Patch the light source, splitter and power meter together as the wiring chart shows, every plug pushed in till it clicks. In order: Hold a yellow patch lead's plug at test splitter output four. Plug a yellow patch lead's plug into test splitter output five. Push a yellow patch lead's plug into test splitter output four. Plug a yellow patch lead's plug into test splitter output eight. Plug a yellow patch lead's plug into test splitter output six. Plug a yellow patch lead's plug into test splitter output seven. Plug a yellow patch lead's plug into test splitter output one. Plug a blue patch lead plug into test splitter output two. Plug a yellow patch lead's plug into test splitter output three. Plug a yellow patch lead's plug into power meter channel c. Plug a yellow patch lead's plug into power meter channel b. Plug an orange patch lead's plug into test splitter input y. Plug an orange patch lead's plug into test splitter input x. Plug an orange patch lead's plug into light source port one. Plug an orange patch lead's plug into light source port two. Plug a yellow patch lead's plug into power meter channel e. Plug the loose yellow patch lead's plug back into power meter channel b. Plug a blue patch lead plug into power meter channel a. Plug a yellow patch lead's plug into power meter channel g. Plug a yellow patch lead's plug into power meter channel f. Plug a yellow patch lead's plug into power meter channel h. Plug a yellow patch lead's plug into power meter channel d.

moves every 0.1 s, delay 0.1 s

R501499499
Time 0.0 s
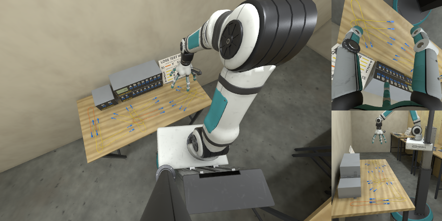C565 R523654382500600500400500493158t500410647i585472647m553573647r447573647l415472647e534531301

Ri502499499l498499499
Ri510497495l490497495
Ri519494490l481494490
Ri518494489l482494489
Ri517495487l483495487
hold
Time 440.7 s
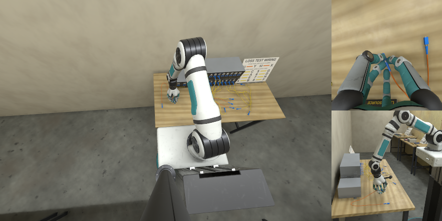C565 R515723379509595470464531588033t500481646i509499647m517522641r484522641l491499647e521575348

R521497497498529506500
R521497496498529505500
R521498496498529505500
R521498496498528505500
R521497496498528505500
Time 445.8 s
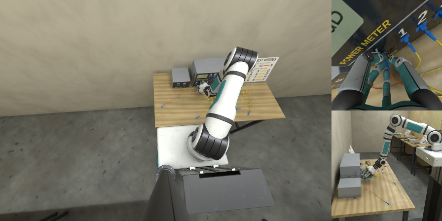C565 R581725421495567574501574433033t500482646i509500647m517522641r484522641l492500646e572585347

R500501502513500501500t500505501
R500500502514500501500t500505500i491498496l509498496
R500500501514501500500t500504500
R500500502514501500500t500502499i492497496
R500500503514500501500
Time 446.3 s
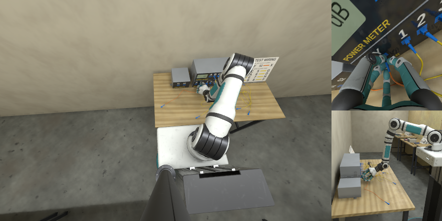C565 R581725422495549587500587451030t500486648i509502646m517522641r484522641l492502646e575594349

R500499502514500501500
Rt500497498
R500498502504500500500t500495497
Rt500495497
Rt500499500l508496497
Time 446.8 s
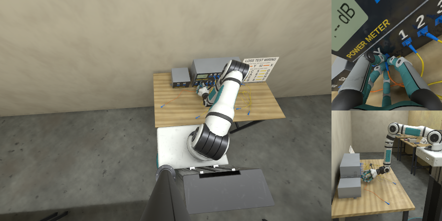C565 R581725422495533594499594466032t500483646i508502646m517522641r484522641l493503646e578603349

Rt500507501m496495501r504495501l507496497
Rt500508501
Rt500508501m496495501r504495501
Rt500509500m496495501r504495501
Rt500509499i493497497m496495500r504495500
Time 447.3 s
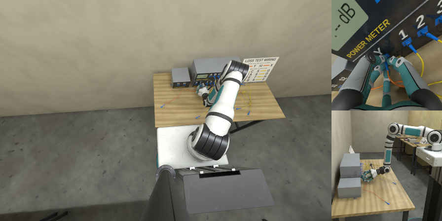C565 R581725422495533594499594467022t500486647i508502646m513518642r487517642l493502646e578603349

Rt500510498m496495500r504495500l506495498
Rt500514495m496495500r504495500
hold
hold
Rt500499498m497494500r503494500
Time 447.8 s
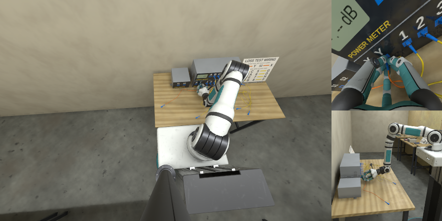C565 R581724422495532595499595468015t500489650i509502646m510515645r491515645l493503646e578603350

Rt500493500
Rt500494499r503494500
Rt500500496i492499496m497494499r503494499l506498497
Rt500509492i492501496r503494499l506500497
R500498506t500513494m497494499r503494499
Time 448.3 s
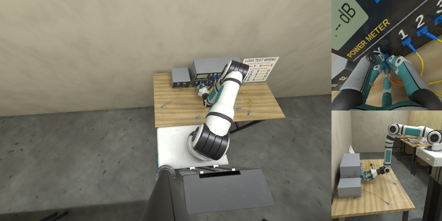C565 R581725422495533594499594467015t500483649i509499647m508512647r493512647l493500646e578603349

R500499509
R500499510t500508500m497494499
R500499511t500509499i492498496l507497497
Rt500509499i491498496
Rt500511497i491499496l507498497
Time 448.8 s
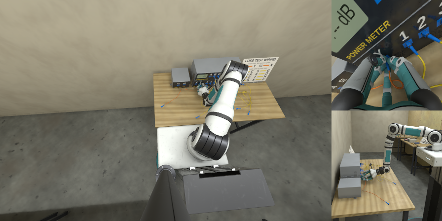C565 R581725424495533594499595467012t500489648i509502647m507513649r493514649l493502646e577604350

Rt500512495
Rt500512493
hold
Rt500498498m497493496r503493497
Rt500494499m496489494
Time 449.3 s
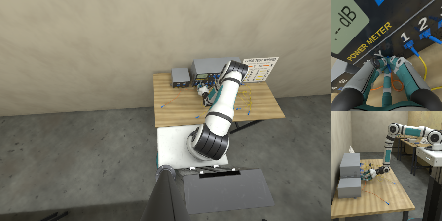C565 R581724424495532595499595468008t500494647i510502647m507511649r492514650l492502646e577604350

Rt500494499m495487493
R500499503t500497498m497492496l508500496
R500497501t500502499i491502495m498495497
R501497499t500504500m497494496
R501497497
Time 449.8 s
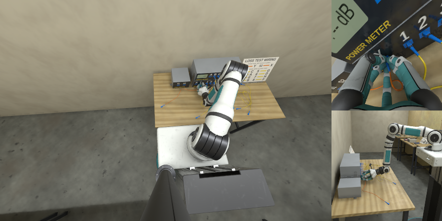C565 R581725424495533594499594467009t500488645i510499647m506508648r492512649l492500647e577604350

hold
R500498498t500504500m497497498
Rt500507499m496495497
Rt500509498m495493496
Rt500498500i506498501m504505501r495505501l494498501
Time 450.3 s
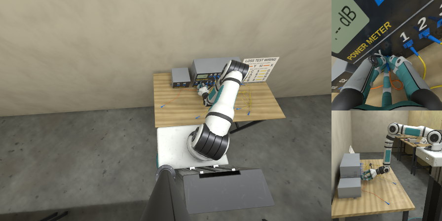C565 R581724423495533594499595467007t500491647i510500647m506509648r493512649l491500647e577603349

Rt500492500
Rt500492500i506497501m504505500l494498501
Rt500491499i506497500m504505500r496505500l494498500
Rt500494499i506497500m504505500r496505500l494497500
Rt500497499i506496500m504505500r496505500l494496500
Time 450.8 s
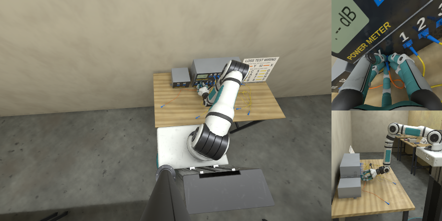C565 R581724423495533594499595467021t500483647i516497648m510514648r488517650l485498648e577603349

Rt500501500i503497499m504505500r496505500l495496500
Rt500501500m504505499r496505499l497498499
Rt500501500m504505499r496505499l499499499
Rm503505499r496505499
Rm503505499r496505499
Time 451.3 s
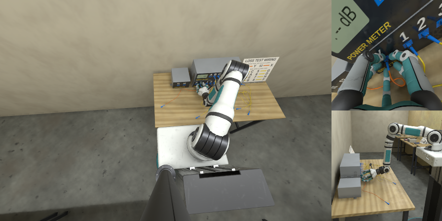C565 R581724423495533594499595467035t500481647i521494647m516521647r482524649l479494647e577603349

Rm504506499r497505498
Rm505507500r497504498
hold
R500496494
R501489484r500501500
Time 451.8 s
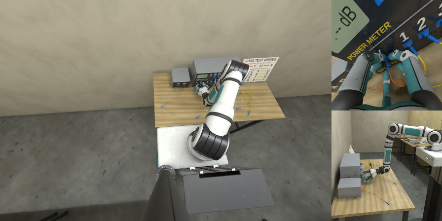C565 R581724423495533594499595467046t500482647i521493647m522530646r478531647l479493647e577603349

R502483476
R503481473
R502485478
R501493489
hold
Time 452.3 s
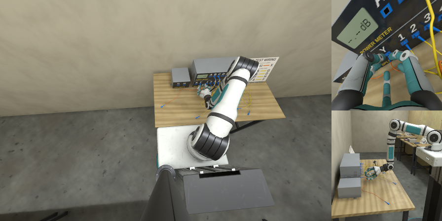C565 R582717412495533594499594467048t500482647i521493647m522531647r477531647l479493647e581595346

hold
hold
R505492488497503502500t500491500i524492506m503504498r497503498l476492506
R511486477493506506500t500479494i584472489m501501494r500500494l416473489
R516480471488510511500t500485490i587471480m498497491r502497491l413472480
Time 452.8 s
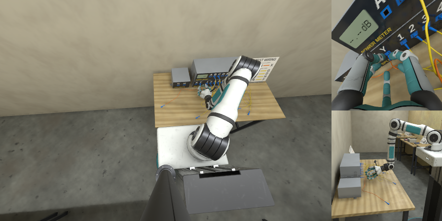C565 R583716409496534594497594465050t500480647i526492649m523532646r477532646l474492649e582592344

R518479468483513515500t500496488m495494489r505494489
R518478466481515517500t500505492m494492492r505493492
R519478465482518517500t500508496m494492496r506492496
R520477462483521515500m494491498r506491498l497499498
R521477459483523515500t500504499m496495499r503495499
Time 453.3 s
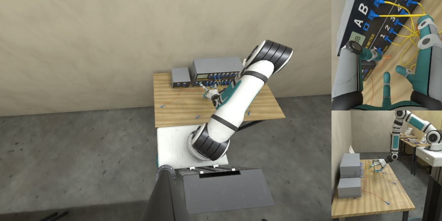C565 R592705393504560580464576445043t500471633i597462639m517524633r483524633l388464630e582567331

R522477462485525514500t500503499m497495499r503495499
R524480467486525512500t500503500i503500498m498497500r502497500
R529484472487526510500t500504500
R535488477488527509500t500501500m499500500r501500500
R539493482488527509500t500503498i498501502m498498498r502498498l501500501
